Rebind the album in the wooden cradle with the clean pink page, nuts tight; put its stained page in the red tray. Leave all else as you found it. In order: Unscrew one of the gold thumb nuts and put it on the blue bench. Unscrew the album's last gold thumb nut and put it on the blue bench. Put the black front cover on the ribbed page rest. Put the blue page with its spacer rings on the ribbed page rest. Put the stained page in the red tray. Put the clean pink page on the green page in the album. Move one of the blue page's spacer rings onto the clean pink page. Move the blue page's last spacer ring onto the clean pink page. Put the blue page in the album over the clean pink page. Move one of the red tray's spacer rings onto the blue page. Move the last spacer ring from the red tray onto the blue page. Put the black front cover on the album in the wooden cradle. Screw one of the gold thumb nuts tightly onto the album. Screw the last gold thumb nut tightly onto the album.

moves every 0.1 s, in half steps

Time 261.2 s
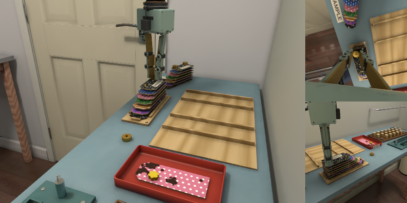C524 R505566480500600500573500432027e429407430

hold
hold
R500500500500500500510
hold
hold
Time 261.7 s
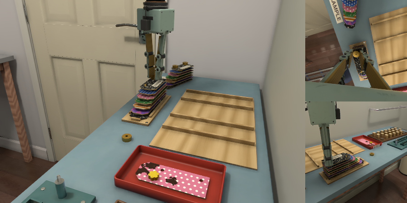C524 R505566480500600500572500431029e429407430

hold
hold
hold
R500500500500490500500
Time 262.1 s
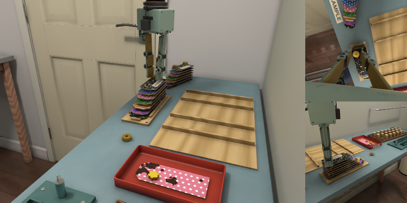C524 R505566480500600500573500431037e429407430

R500500500500460500500
R500500500500430500500
R500500500500416500500
R500500500500416500500
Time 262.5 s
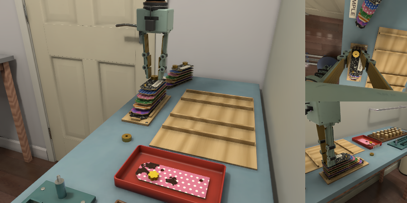C524 R505566480500600500596500473037e429406430

R500500500500416500500
R500500500500416500500
R500500500500416500500
R500500500500416500500
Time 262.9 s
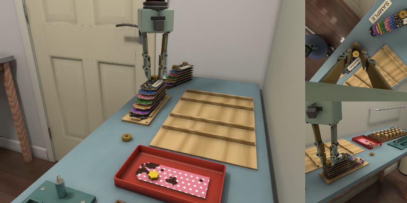C524 R505566480500600500595500533037e429406430

R500500500500416500500
R500500500500416500500
R500500500500416500500
R500500500500416500500
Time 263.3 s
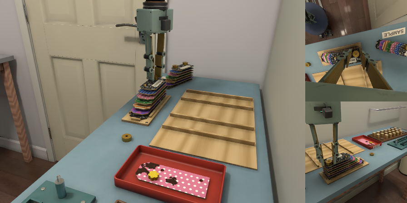C524 R505566480500600500559500581037e429406430

R500500500500416500500
R500500500500416500500
R500500500500416500500
R500500500500416500500
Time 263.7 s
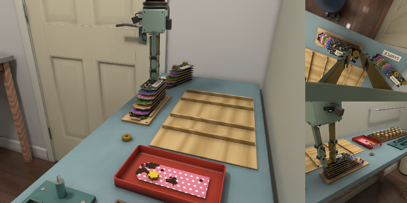C524 R505566480500600500503500600037e429406430

R500500500500416500500
R500500500500416500500
R500500500498416501500
R500500500498416501500
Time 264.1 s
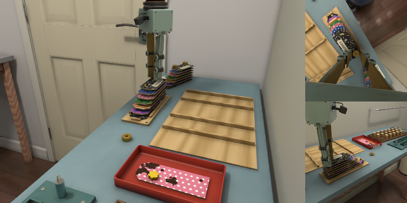C524 R505566480500600500445500584037e429406430

R500500500500416500500
R500500500500416500500
R500500500500416500500
R500500500500416500500
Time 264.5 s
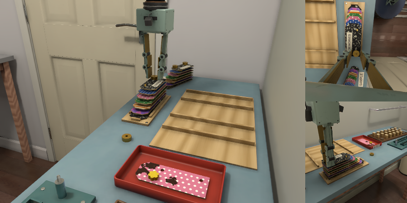C524 R505566480500600500410500544037e429406430

R500500500500416500500
R500500500500416500500
R500500500500416500500
R500500500500416500500
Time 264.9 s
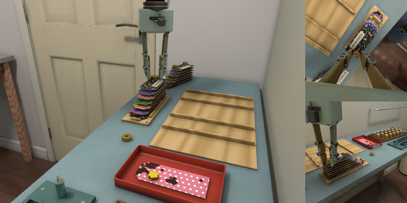C524 R505566480500600500403500478037e429406430

R500500500500416500500
R500500500500416500500
R500500500500416500500
R500500500500416500500
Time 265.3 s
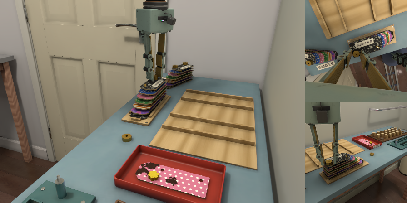C524 R505566480500600500433500426037e429406430

R500500500500416500500
R500500500500416500500
R500500500500416500500
R500500500500416500500
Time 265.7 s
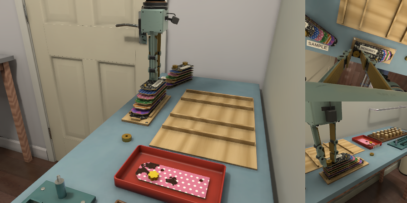C524 R505566480500600500487500401037e429406430

R500500500500416500500
R500500500500418500500
R500500500500442500500
hold
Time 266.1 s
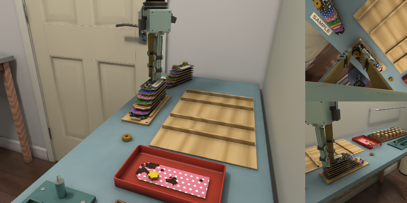C524 R505566480500600500533500406037e429406430

R500500500500496500500
R500502500500500500480
hold
hold
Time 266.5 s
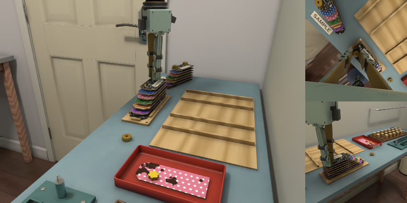C524 R505566480500600500535500406031e429406430

hold
hold
hold
R500500500500502500500
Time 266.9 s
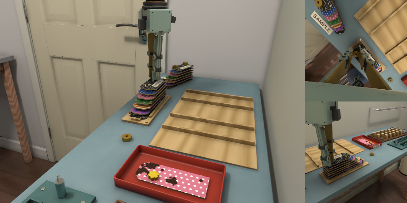C524 R505566480500600500535500406027e429406430

R500500500500528500500
R500500500500560500500
R500500500500580500500
R500500500500584500500
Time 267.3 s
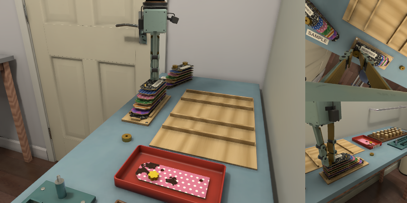C524 R505566480500600500501500400027e429406430

R501500502500586500500
R501500502500586500500
R500500500500584500500
R500500500500584500500
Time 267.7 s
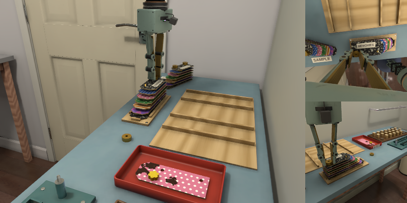C524 R505566480500600500437500422027e429406430

R500500500500584500500
R500500500500584500500
R500500500500584500500
R500500500500586500500
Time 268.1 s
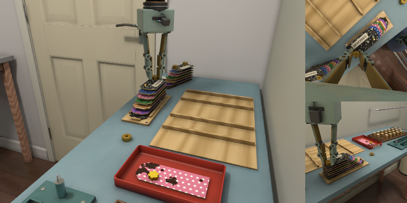C524 R505566480500600500404500471027e429407430

R500500500500586500500
R500500500500586500500
R500500500500584500500
R500500500500584500500
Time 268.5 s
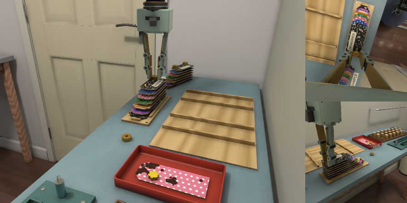C524 R505566480500600500405500531027e429407430

R500500500500584500500
R500500500500586500500
R500500500500586500500
R500500500500584500500
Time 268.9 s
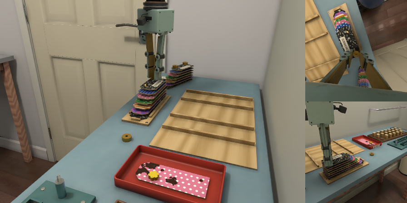C524 R505567480500600500440500580027e429407430

R500500500500584500500
R500500500500586500500
R500500500500586500500
R500500500500584500500
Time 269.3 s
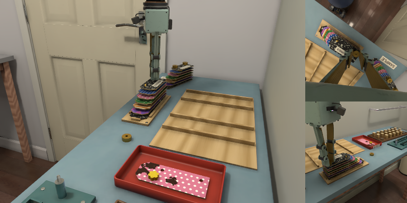C524 R505567480500600500497500600027e429407430

R500500500500584500500
R500500500500586500500
R500500500500588500500
R500500500500588500500
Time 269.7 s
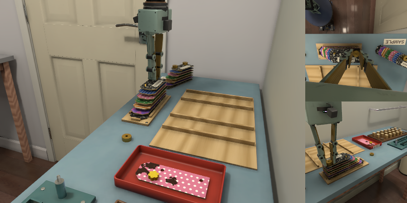C524 R505567480500600500554500584026e429407430

R500500500500586500500
R500500500500586500500
R500500500500588500500
R500500500500590500500
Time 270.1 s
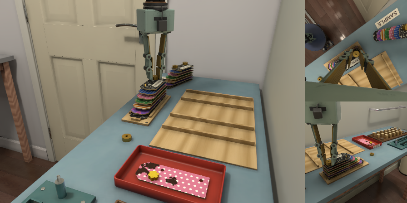C524 R505567480500600500592500539027e429407430

R500500500500588500500
R500500500500586500500
R500500500500586500500
R500500500500588500500
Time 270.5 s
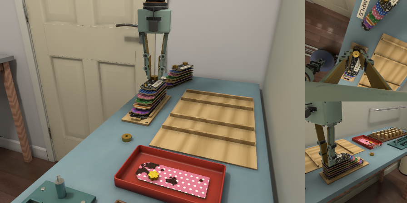C524 R505567480500600500598500480028e429406430

R500500500500588500500
R500500500500588500500
R500498500500570500500
R500498500500540500500
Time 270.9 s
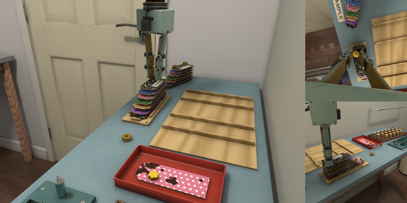C524 R505567480500600500575500434027e429406430

hold
hold
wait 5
R500498500500504500510
hold
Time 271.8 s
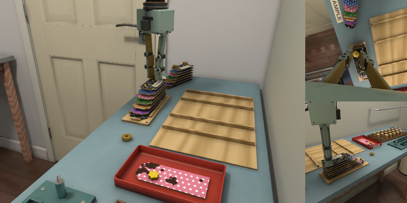C524 R505567480500600500573500432035e429406430

hold
hold
R500500500500486500500
R500500500500452500500
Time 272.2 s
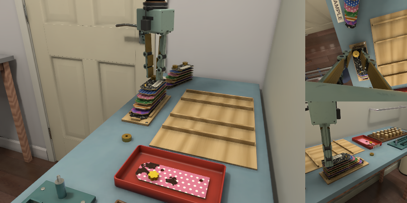C524 R505566480500600500578500437037e429406430

R500500500500426500500
R500500500500416500500
R500500500500414500500
R500500500500412500500
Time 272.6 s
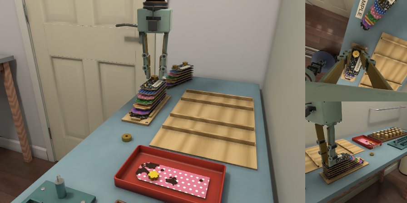C524 R505566480500600500600500492037e429406430

R500500500500414500500
R500500500500414500500
R500500500500414500500
R500500500500414500500
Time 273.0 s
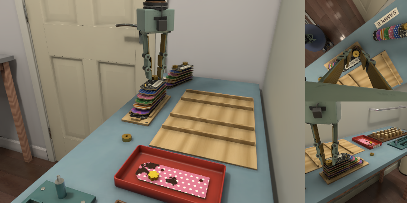C524 R505566480500600500589500545037e429406430

R500500500500414500500
R500500500500414500500
R500500500500414500500
R500500500500414500500
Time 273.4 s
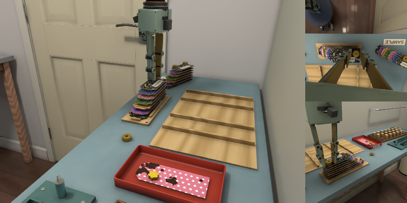C524 R505566480500600500540500592037e429406430

R500500500500414500500
R500500500500414500500
R500500500500414500500
R500500500500414500500
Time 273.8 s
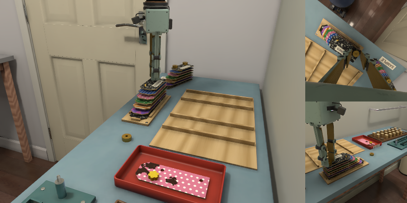C524 R505566480500600500479500598037e429406430

R500500500500414500500
R500500500500414500500
R500500500500414500500
R500500500500414500500
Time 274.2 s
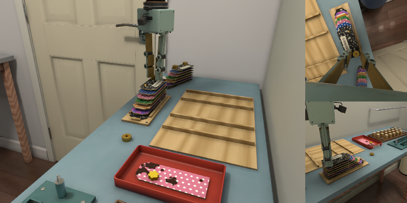C524 R505566480500600500426500567037e429407430

R500500500500414500500
R500500500500414500500
R500500500500414500500
R500500500500414500500
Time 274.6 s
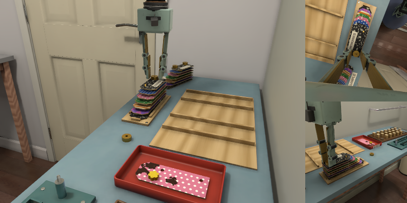C524 R505566480500600500401500511037e429407430

R500500500500418500500
R500500500500448500500
R500500500500480500500
hold
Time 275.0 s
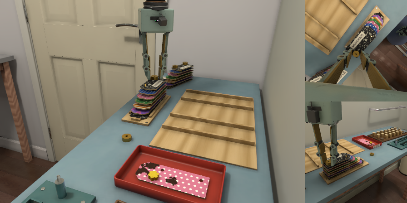C524 R505566480500600500402500480037e429407430

R500500500500502500480
hold
hold
hold
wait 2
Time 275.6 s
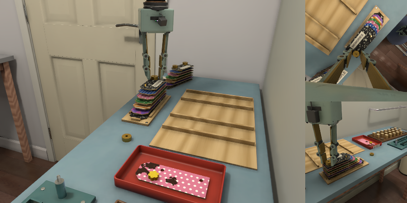C524 R505566480500600500402500481037e429407430

hold
hold
hold
hold
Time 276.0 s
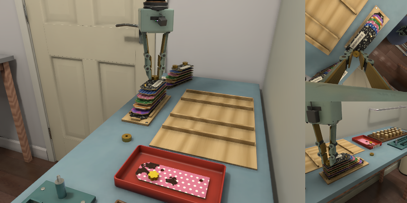C524 R505566480500600500402500481026e429407430

R500500500500504500500
R500500500500534500500
R500500500500566500500
R500500500500564500500
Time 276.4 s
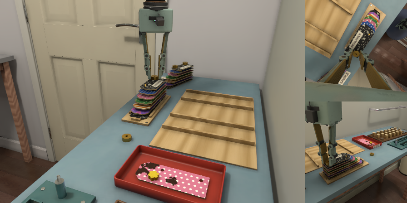C524 R505566480500600500400500493027e429407430

R500500500500534500500
hold
hold
hold
R500500500500504500510
